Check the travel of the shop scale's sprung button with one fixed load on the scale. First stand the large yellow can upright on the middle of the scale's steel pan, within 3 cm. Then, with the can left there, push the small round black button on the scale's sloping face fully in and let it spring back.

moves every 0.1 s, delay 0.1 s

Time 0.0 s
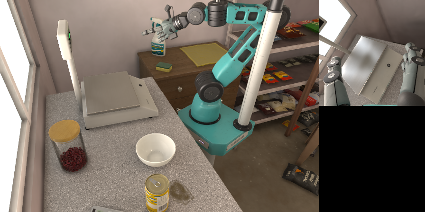C536 R492599513419550531554541574106t500436622i519562623m500562623r481562623

hold
R498500497500498499500
R494501491501495498500
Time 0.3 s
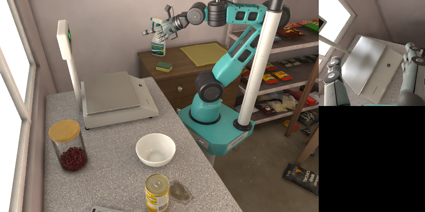C536 R492599513419551530553541574106t500436622i519562623m500562623r481562623

R488503482502491497500
R483505472503487495500
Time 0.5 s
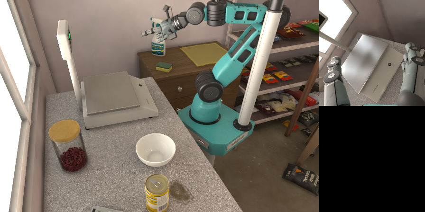C536 R491600511419552527551539577106t500436622i519562623m500562623r481562623

R480506465504484494500
R480507461504483494500
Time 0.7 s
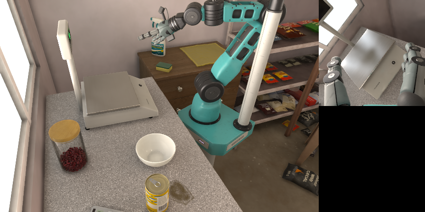C536 R486601502419555518542534584106t500436622i519562623m500562623r481562623

R483507459504483494500
R485507458504482494500
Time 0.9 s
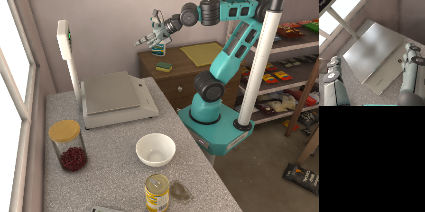C536 R483603495419558512535531589106t500436622i519562623m500562623r481562623

R487507458504482495500
R489508457504482495500
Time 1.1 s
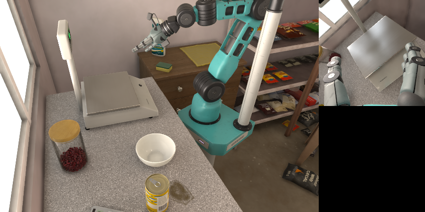C536 R479605484421561501521525594106t500436622i519562623m500562623r481562623

R492508455505482495500
R494508455505482495500
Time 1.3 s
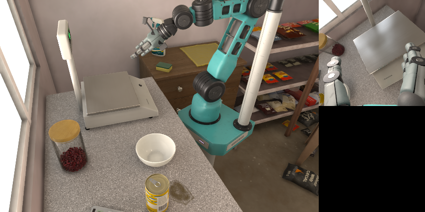C536 R477606474424565493509521597106t500436622i519562623m500562623r481562623

R496509454505482496500
R498510454505482496500
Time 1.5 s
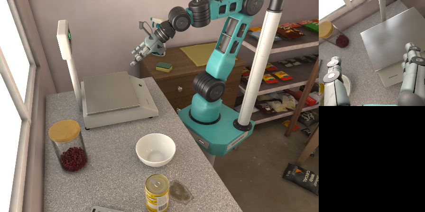C536 R477608464428567486497517598106t500436622i519562623m500562623r481562623

R500510454505482496500
R503511454504482496500
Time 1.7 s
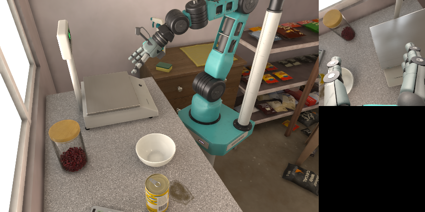C536 R477611454432570479484513598106t500436622i519562623m500562623r481562623

R505511453504482496500
R507512452505481496500
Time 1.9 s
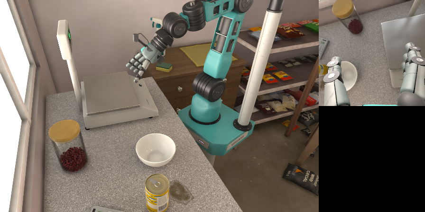C536 R478613446436572474475512596106t500436622i519562623m500562623r481562623

R510512452505481497500
R512513453505482497500
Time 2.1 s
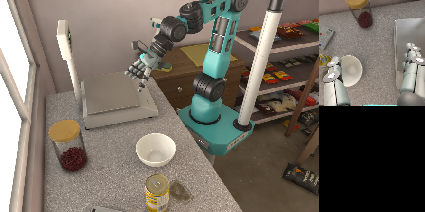C536 R480616433443576468459508591106t500436622i519562623m500562623r481562623

R514513453505482497500
R516514453505482497500
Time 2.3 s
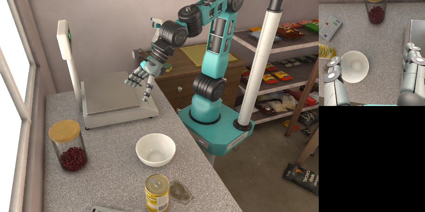C536 R484619423450578464447505585106t500436622i519562623m500562623r481562623

R518516452505482497500
R520517452505482497500
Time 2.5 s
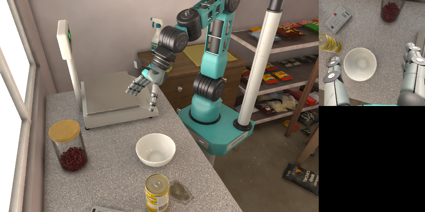C536 R487621415455580461439504579106t500436622i519562623m500562623r481562623

R521518452504482498500
R522519453504482498500
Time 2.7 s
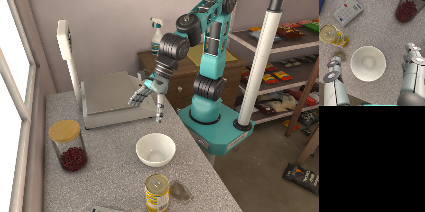C536 R493626402463583458427502568106t500436622i519562623m500562623r481562623

R522521453504483498500
R522522454504484498500
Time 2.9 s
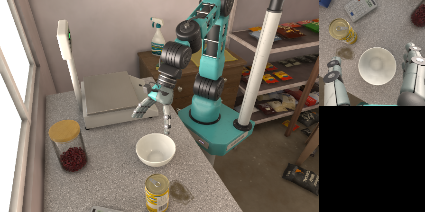C536 R498631392470585457419501558106t500436622i519562623m500562623r481562623

R518523455503486498500
R513525456503488499500
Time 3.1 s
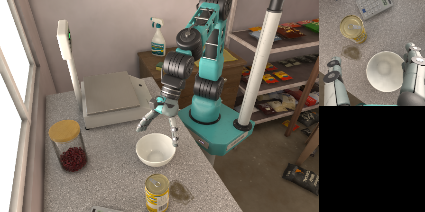C536 R502635385474586456414500551106t500436622i519562623m500562623r481562623

R507522463502492499500
R501517474501496499500
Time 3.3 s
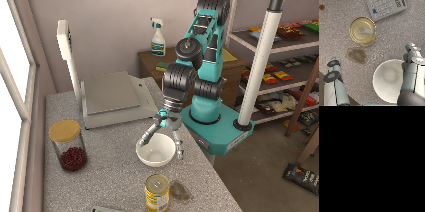C536 R504641374479588457410500543106t500436622i519562623m500562623r481562623

R498510486500498500500
R498505494
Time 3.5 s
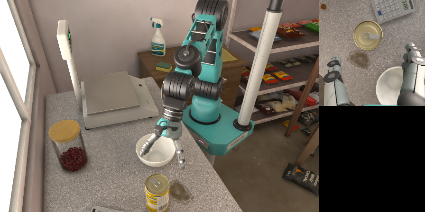C536 R504643371480588457409500542106t500436622i519562623m500562623r481562623

hold
hold
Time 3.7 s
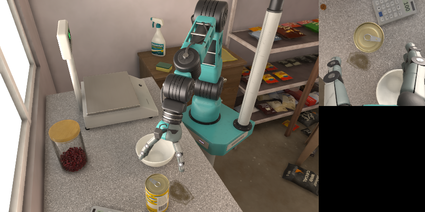C536 R504644370480588456409500542106t500436622i519562623m500562623r481562623

hold
hold
R499507495t500502500i500498500m500498500r500498500
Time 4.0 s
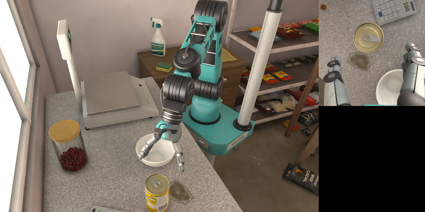C536 R504644370480588456409500542106t500436622i519562623m500562623r481562623

R498516490t500505500i500495500m500495500r500495500
R496526484
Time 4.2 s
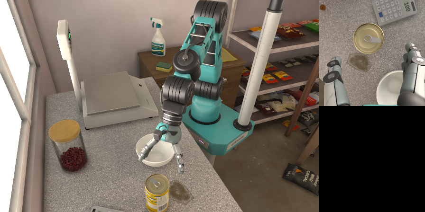C536 R503647368480588456409500542106t500438622i519560624m500560624r481560624

R494532481t500504500i500496500m500496500r500496500
R494532482i500501500m500501500r500501500
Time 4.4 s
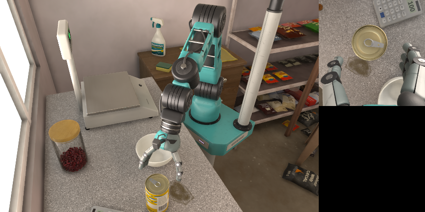C536 R502654364480588456409500542101t500441622i519557624m500557624r481557624

R495527485500499500500t500507502i500496501m500496501r500496501
R495522488t500499500i500499500m500499500r500499500
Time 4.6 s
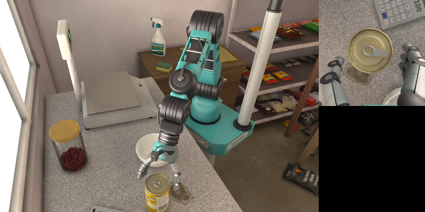C536 R501660361480588456409500541099t500443623i519557624m500557624r481557624

R495518491t500501500i500499500m500499500r500499500
R497510495t500510502i500496501m500496501r500496501
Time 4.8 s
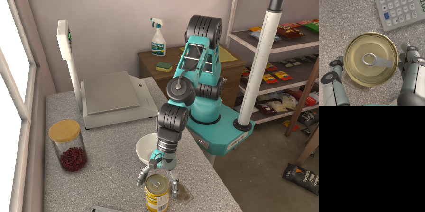C536 R500664358480588456409500541097t500443623i519556624m500556624r481555624

Rt500499499i500500499m500500499r500500499
Rt500502500i500499500m500499500r500499500
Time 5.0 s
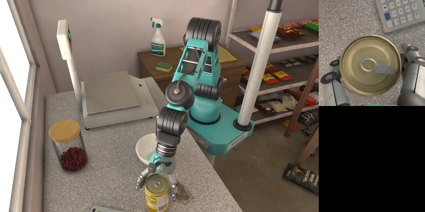C536 R500665358480588456409500541091t500448624i519554624m500554624r481554624

Rt500509501i500495501m500495501r500495501
Rt500499498i500499499m500499499r500499499
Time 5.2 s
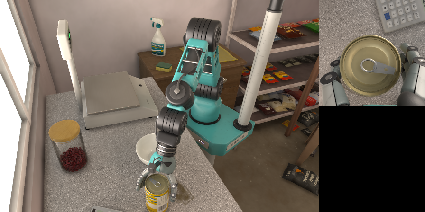C536 R500665358480588456409500541093t500446623i519554624m500554624r481554624

Rt500501498i500497499m500497499r500497499
Rt500499498i500498499m500498499r500498499
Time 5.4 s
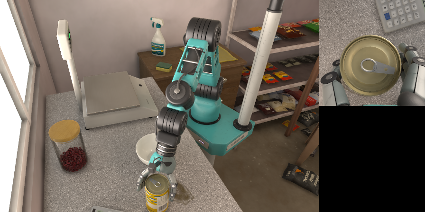C536 R500665358480588456409500541087t500449623i519551624m500551624r481551624

Rt500501499i500496500m500496500r500496500
Rt500503500i500495500m500495500r500495500
Rt500503500
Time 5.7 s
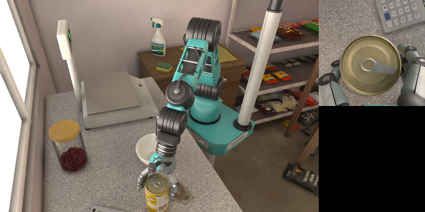C536 R500665358480588456409500541083t500450622i519548623m500548623r481548623

Rt500503500i500496500m500496500r500496500
Rt500503500i500495500m500495500r500495500
Rt500503500
Rt500503500i500495500m500495500r500495500
Rt500504500i500495500m500495500r500495500
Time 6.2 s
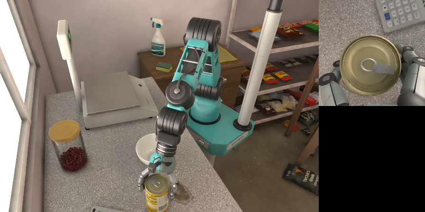C536 R500665358480588456409500541073t500454622i519541623m500541623r481541623

Rt500504500i500495500m500495500r500495500
Rt500504500i500495500m500501500r500495500
Rt500499500i500495500m500501500r500495500
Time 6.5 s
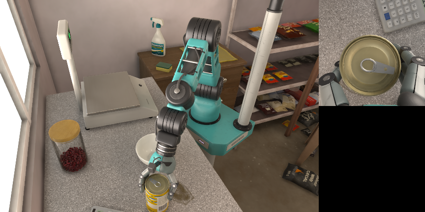C536 R500665358480588456409500541071t500455622i519537623m500541623r481539623

Ri500495500r500501500
Ri500495500r500501500
Rt500504500i500499500m500499500r500499500
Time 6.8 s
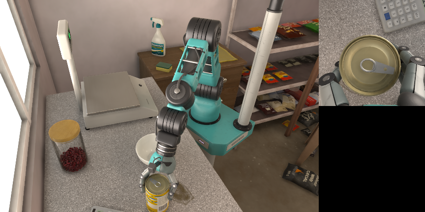C536 R500665358480588456409500541073t500454622i519535623m500541623r481539623

Rt500519499i500493499m500492500r500492499
Rt500533495i500486498m500485499r500484498
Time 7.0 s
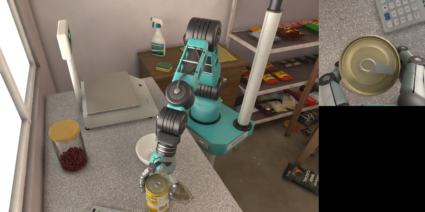C536 R500665358480588456409500541070t500456622i519534623m500541623r481538623

R500500500t500540490i500480496m500480498r500479497
Rt500538491m500480498
Rt500538491i500478496m500478498r500477497
R500500500
